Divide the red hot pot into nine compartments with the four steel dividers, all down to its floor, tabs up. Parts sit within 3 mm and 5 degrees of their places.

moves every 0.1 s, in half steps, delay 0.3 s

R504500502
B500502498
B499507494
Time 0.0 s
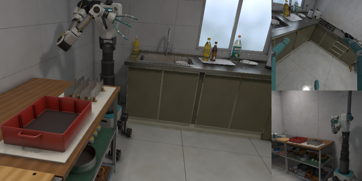C521 R490536685590541510509506401175t500404700i583548700m417548700e366570661

B498515489
B497524483
R513500501 B496532476
B496539470
B495545466
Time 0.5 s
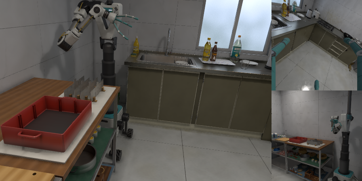C521 R494536683591541508506506400175t500404700i583548700m417548700e370570662

B495551461
B494556457
B495561453
B494565450
B494569447
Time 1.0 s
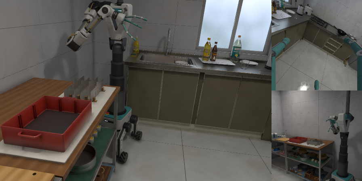C521 R514536672591541496493506400175t500404700i583548700m417548700e388570667

B494571446
B494573445
B494574444
B494574443
B494573444
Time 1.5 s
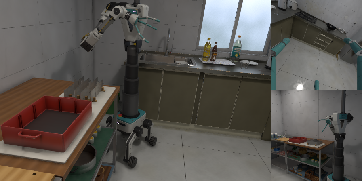C521 R539536651588541478474506404175t500404700i583548700m417548700e414570671

B493571446
B494568448
B494564450
B495560453
B495556458
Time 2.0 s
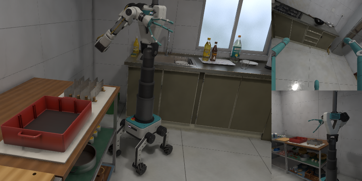C521 R560536625582541461455506411175t500404700i583548700m417548700e441570671

B495550462
B495544466
B496537471
B497530477
B497522483
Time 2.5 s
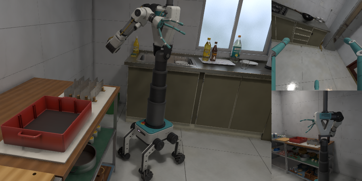C521 R572536603575541449442506419175t500404700i583548700m417548700e461570667

B498515489
hold
B501503498
B502505498
B503510495
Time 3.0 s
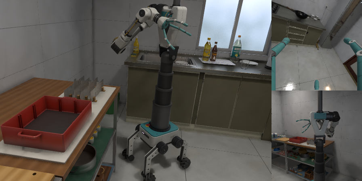C521 R576536594572542445438506422175t500404700i583548700m417548700e469570664

B504516493
B506522491
B507526490
B509530487
B510533485
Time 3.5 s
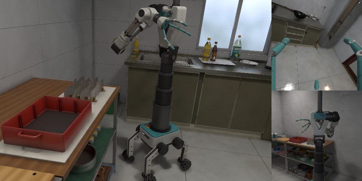C521 R575536589571541443436506423175t500404700i583548700m417548700e471570659

B512537483
B513541482
B514546480
B515550478
B516553477
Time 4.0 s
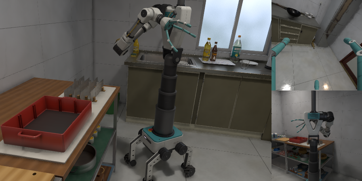C521 R577536569568541440432506427175t500404700i583548700m417548700e476570645

B518556475
B519559474
B520562473
B520565472
B521567471
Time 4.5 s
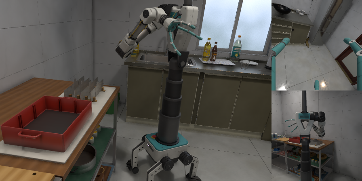C521 R576536540563541434426506433175t500404700i583548700m417548700e482570624

B522569470
B523570469
B523572468
B523573468
B523573468
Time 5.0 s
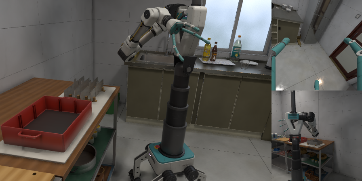C521 R572536503555541428419506442175t500404700i583548700m417548700e488570597

B524573467
B524574467
B524574467
B523573468
B523572469
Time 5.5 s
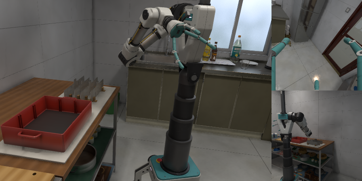C521 R563536463546541421413506452175t500404700i583548700m417548700e490570567

B523571469
B522570469
B522568470
B521566471
B520563472
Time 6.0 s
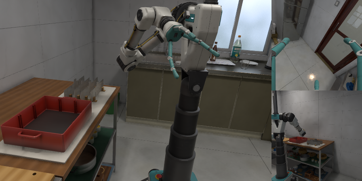C521 R549536426537541417408506462175t500404700i583548700m417548700e490570538

B519561473
B518558475
B517555476
B516552477
B515548479
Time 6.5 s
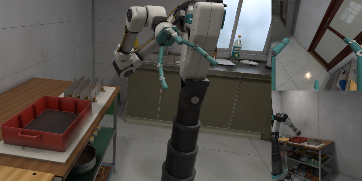C521 R534536395528541413404506472175t500404700i583548700m417548700e486570513

B514544481
B512540482
B511536484
B510532486
B508527488
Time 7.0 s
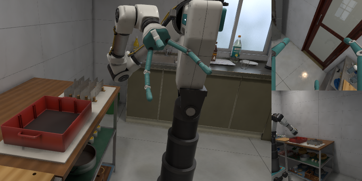C521 R521536373522541412402506479175t500404700i583548700m417548700e482570494

B507523490
B505518492
B504513494
B502508497
hold
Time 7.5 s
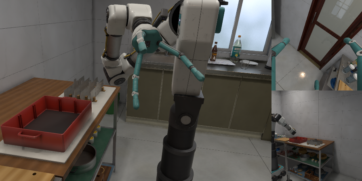C521 R512536361518541411402506483175t500404700i583548700m417548700e479570484

hold
hold
R470504513502510501500t500505500i496498500m504498500
R436508522504522502500t500510500i491495500m509495500
R403514536506532501500t500512500i490494500m510494500
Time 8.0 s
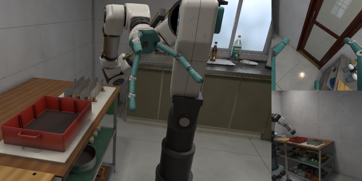C521 R511536359517541411402506484175t500404700i583548700m417548700e478570482

R391516544508536501500t500511500i491495500m509495500
R386518551509538500500t500511500i491495500m509495500e524488574
R385516554508540501500t500511500i491495500m509495500e528490571
R387516560507540499500t500511500i491495500m509495500e531490570
R389516565507540499500t500511500i491494500m509494500e531486570
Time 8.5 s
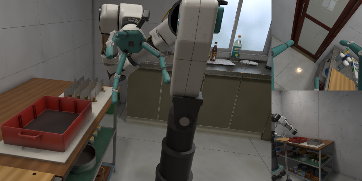C521 R491539367499545411400506504147t500421700i570540700m431540700e481568495

R392516568509538500500t500511500i490494500m510494500e531484568
R394516574509538500500t500511500i490494500m510494500e534484563
R397516575507538499500t500511500i490495500m510495500
R400516579507538499500t500511500i490495500m510495500
R402514584507538499500t500512500i490494500m510494500
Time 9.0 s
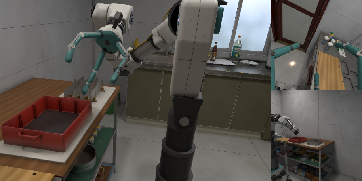C521 R465543382474550417406505533112t500439700i554531700m446531700e487565509

R405514587508540497500t500512500i490494500m510494500
R408514591508540497500t500512500i490494500m510494500
R412514592506538496500t500512500i490494500m510494500
R415514596506538496500t500512500i489494500m511494500
R418514597506538496500t500513500i489494500m511494500e532486538
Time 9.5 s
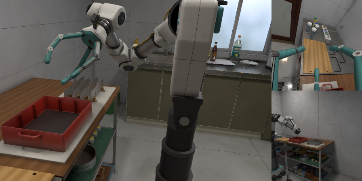C521 R443547401454555430419505558075t500458700i539522700m461522700e494561520

R421514601506540496500t500513500i489494500m511494500e530486535
R425514602507540494500t500506500i489494500m511494500e529486534
R428514606507540494500t500505500i495497500m505497500e529484532
R431514607507540494500t500501500i499499500m501499500
R436514612505540493500t500509498i492495497m508495497
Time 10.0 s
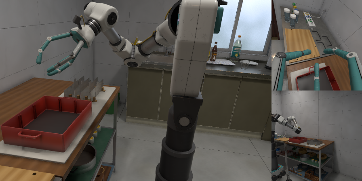C521 R423551424438559448438505579037t500477700i522513700m478513700e500558528

R440514613505540493500t500501500i498499500m502499500
R443514615505540493500i499499500m501499500
R446514618505542493500
R451514618503542493500
R454514620503542493500e518490519
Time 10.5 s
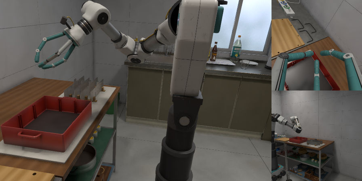C521 R408555450429564470464504593027t500480699i517510699m483510699e504554534

R460514622503542493500e517490516
R463514624503544493500e513490515
R470514624501546492500e513488515
R472514625501546492500e510488513
R478514626501546492500e507488509
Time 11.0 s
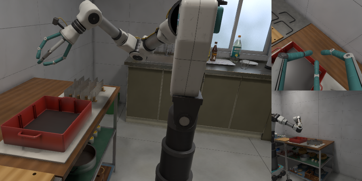C521 R398559478428569493494504600029t500479700i518510699m482510699e507551537

R481514625501546492500
R488514623500548491500
R491512620500548491500
R495512616497548492500
R500514611497548492500
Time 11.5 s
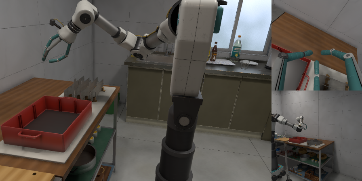C521 R393563507434573517528503596029t500479700i518510699m482510699e508548539

R504514606497548492500
R505512603497548492500
R508512597497546492500e489468510
R510514592495546491500e490452518
R514512589496546494500e491442520
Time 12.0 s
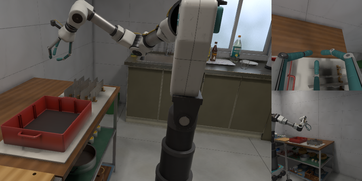C521 R393566533448578536560503580029t500479700i518510699m482510699e506545540

R515510585494548493500e490442518
R517510577493548495500e484450511
R518510573493548495500e482458505
R518512569493546495500e480460502
R516510564493546495500e477460499
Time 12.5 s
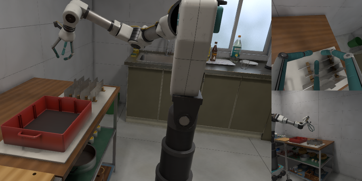C521 R396570554467582547584502555029t500479700i518510699m482510699e503534543

R516510557493546497500e474464495
R514510552493548497500e469464491
R514510548492546499500e468470488
R511508544492546499500e465468485
R509508539492546499500e459474478
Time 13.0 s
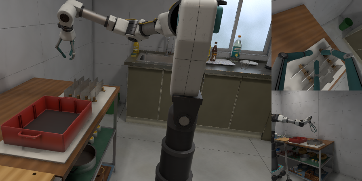C521 R401574568488586550597501523029t500479700i518510699m482510699e498526543

R507508534492544499500e457474475
R506506527494538499500e462474477
R503504519496530500500e466476479
R502500510497518501500
hold
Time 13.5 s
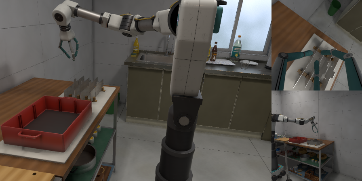C521 R404577577506589545599500487029t500479700i518510699m482510699e490520539

hold
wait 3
R504496495
R505494493
hold
R504494495
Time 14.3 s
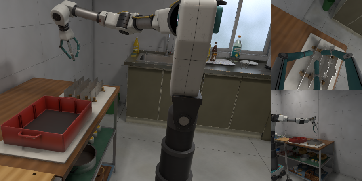C521 R404577578508589544598500482029t500479700i518510699m482510699e488518537

hold
hold
R505518489
R508542482500498500500
R512570473497496501500
R515586471497496501500
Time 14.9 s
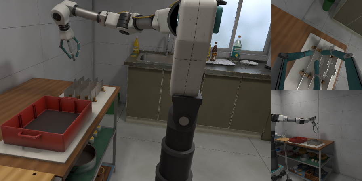C521 R404577578508589544598500482029t500479700i518510699m482510699e488518538

R515596471497496501500
R511596474500496500500
R509584480500496500500
R506568485
R504540491
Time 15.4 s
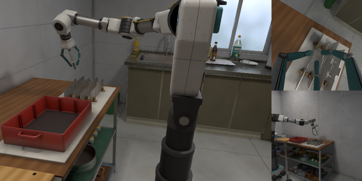C521 R406593573507590543599500484029t500479700i518510699m482510699e492526538

R502518495
hold
hold
hold
R503516499t500503500i498499500m502499500
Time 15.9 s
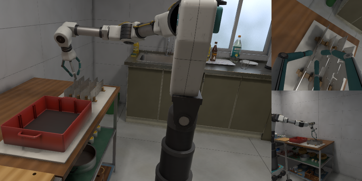C521 R407605571506590543599500486029t500479700i518510699m482510699e492530537

R501534498t500506500i496498500m504498500
R501544498
R501536498t500506500i496498500m504498500
R503524497t500506500i496498500m504498500
R503514497t500506500i496498500m504498500
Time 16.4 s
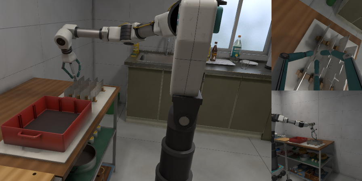C521 R407610571507590543599500486020t500485700i515508699m485508699e491532536

Rt500506500i496498500m504498500
Rt500506500i496498500m504498500
Rt500506500i496498500m504498500
Rt500500499i496497500m500499500
Ri496496500
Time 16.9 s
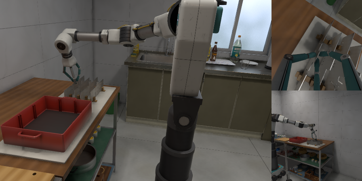C521 R407614571506590543599500486007t500493700i510506699m491506699e491534535

Ri495496500
Rt500503499i499498499m502499499
Rt500513495i488492493m514492494
Rt500523490i477485486m526485487
Rt500528487i469480482m530481483
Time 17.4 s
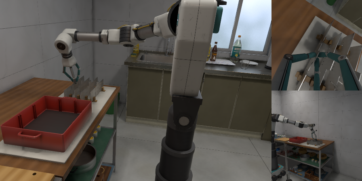C521 R407614571506590543599500486004t500492700i505504700m491505699e491534535

R502480496i471480482
R503454497i471480483m529482483
R502418495i472480483
R503388493
R502372475t500525488i470481482
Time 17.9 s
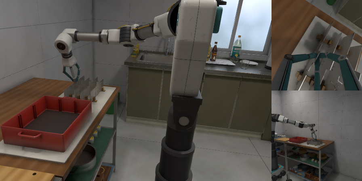C521 R406612571506590543599500486000t500495698i503504698m496504698e492533536

R500374450
R497396418503500499500
R493428390t500525489
R493464396m529483484e474486484
R496484433503502499500e481492488
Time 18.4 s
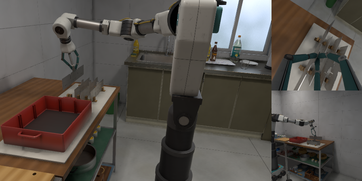C521 R406588565506590544599501486000t500498696i503504698m496503697e492524539

Rt500498503i499497501m501499502
hold
Rt500500502i499497501
Rt500503499i496496498m505497498
R502512505503500499500t500500499i498498498m502499498
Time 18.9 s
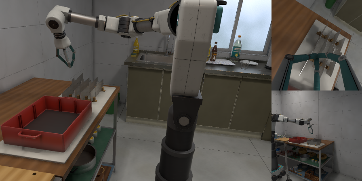C521 R405584552506589545599500485000t500495700i504504700m494504700e489523537

R503536519506500501500t500493500i505502499m496503499
R505564535509500500500t500486500i512506499m489506500
R505582548512500498500t500486500i513507500m489507500
R505582548512500497500i509505500
R504572541512500498500
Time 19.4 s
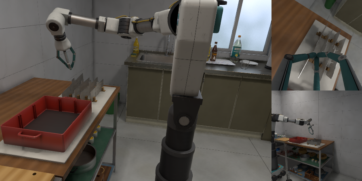C521 R405589555507588547599501485010t500488700i509506699m490506699e489524537

R504548526509500500500
R503524512
hold
hold
hold
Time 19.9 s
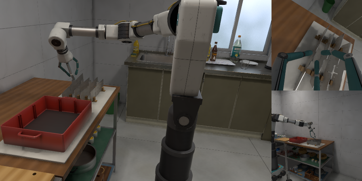C521 R406603563508584553599500485029t500479699i518511699m482510699e489529535

R502514496t500504500i497498500m503498500
R502530496497502501500t500505500i496497500m504498500
R502540496t500505500m504498500
R501536498t500505500i496498500m504498500
R501524498t500505500i496498500m504498500
R503514497t500505500i496498500m504498500
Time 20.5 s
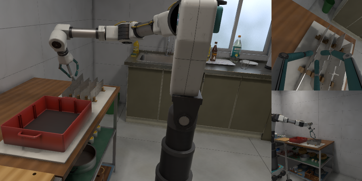C521 R406607563508584553599500484021t500483699i515509699m485509699e488531534

Rt500505500i496498500m504497500
R503500497t500505500i496498500m504497500
Rt500505500i496498500m504497500
Rt500501500i496497500m504498500
Ri500499500m504497500
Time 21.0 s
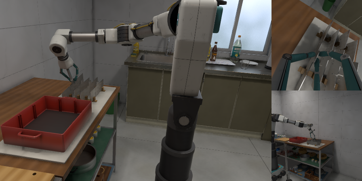C521 R406611563508585553599500484008t500491699i509506699m491505699e488533534

Rt500499500m505497500
Rt500508497i493495497m506496497
Rt500518493i479488490m518488490
Rt500527488i468482483m529482482
Rt500527488i468481481m531481481
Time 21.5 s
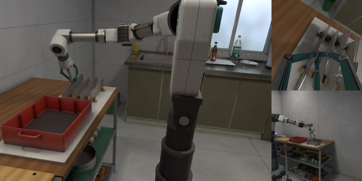C521 R406611563508585553599500484002t500491700i507504700m496504700e488533534

R502480496
R502454496t500526488
R501418494
R501388487
R500374465
R498382436e486450503
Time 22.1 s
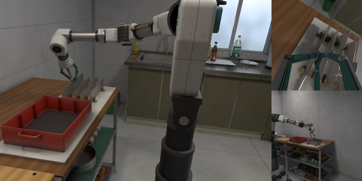C521 R406608564508585552599500484000t500494698i504503699m497503699e489530535

R497410427e482456496
R498446449e485474494
Re493492495
hold
hold
